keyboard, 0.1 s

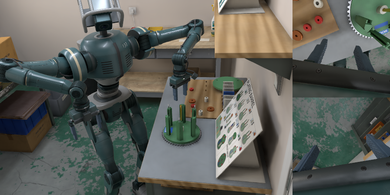R -324 735 1011, 0 100 0, 79 0 62, 110. L 119 759 1305, 0 100 -1, -74 -1 -67, 63. Base. Camera 905, -4 50 86, 100 8 0

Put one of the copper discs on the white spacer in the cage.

L> d7 f8 w20 q1
